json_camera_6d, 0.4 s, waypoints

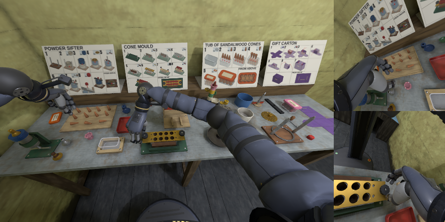R -120 124 538, 0 71 71, -43 64 -64, 30, tips 6 26 123, 24 71 126, 6 71 125, -10 40 66, -22 39 59. L -422 -5 488, 0 71 71, 42 64 -64, 22, tips 15 -29 124, 24 -65 126, 6 -66 125, -10 -40 66, -21 -39 59. Base. Camera 549, 0 -71 -70
{"right": {"position": [-0.120, 0.124, 0.538], "rotation": [0.904, 0.301, -0.303, -0.427, 0.641, -0.638], "gripper": 0.030, "thumb": [0.006, 0.026, 0.123], "index": [0.024, 0.071, 0.126], "middle": [0.006, 0.071, 0.125], "ring": [-0.010, 0.040, 0.066], "little": [-0.022, 0.039, 0.059]}, "left": {"position": [-0.422, -0.005, 0.488], "rotation": [0.909, -0.295, 0.294, 0.417, 0.644, -0.642], "gripper": 0.022, "thumb": [0.015, -0.029, 0.124], "index": [0.024, -0.065, 0.126], "middle": [0.006, -0.066, 0.125], "ring": [-0.010, -0.040, 0.066], "little": [-0.021, -0.039, 0.059]}, "base": [0.000, 0.000, 0.000]}

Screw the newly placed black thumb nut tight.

{"right": {"position": [-0.097, 0.132, 0.531], "rotation": [0.904, 0.300, -0.305, -0.428, 0.641, -0.638], "gripper": 0.038, "thumb": [0.016, 0.019, 0.125], "index": [0.024, 0.071, 0.126], "middle": [0.006, 0.071, 0.125], "ring": [-0.010, 0.040, 0.066], "little": [-0.021, 0.039, 0.059]}, "left": {"position": [-0.421, -0.005, 0.487], "rotation": [0.909, -0.294, 0.295, 0.417, 0.644, -0.641], "gripper": 0.022, "thumb": [0.015, -0.029, 0.124], "index": [0.024, -0.066, 0.126], "middle": [0.006, -0.066, 0.125], "ring": [-0.010, -0.040, 0.066], "little": [-0.021, -0.039, 0.060]}, "base": [0.000, 0.000, -0.001]}
